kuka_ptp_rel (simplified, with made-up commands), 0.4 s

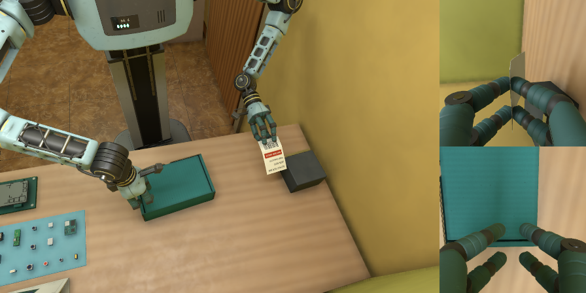R joints 73 44 -95 100 78 -64 59, 467 -131 128, 5 20 -98, 100 -5 4, 14, tips 18 -15 131, 19 15 131, -19 15 131, -19 -15 131. L joints -3 72 -57 116 -70 -53 129, 440 298 141, 98 -6 -20, -19 1 -98, 0, tips 19 3 131, 19 -8 131, -19 -6 130, -19 5 130. Torso joints 758. Base. Camera 791 -126 915, -43 29 -86, 40 91 11

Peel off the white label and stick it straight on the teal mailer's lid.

R: PTP_REL {A1 0.10, A2 0.06, A3 0.06, A4 0.10, A5 0.08, A6 -0.12, A7 0.01}
R: GRIP(14.1)
L: PTP_REL {A1 2.58, A2 -13.48, A3 -4.10, A4 4.86, A5 7.80, A6 -5.40, A7 -21.06}
SET_torso({t1 -1.1})
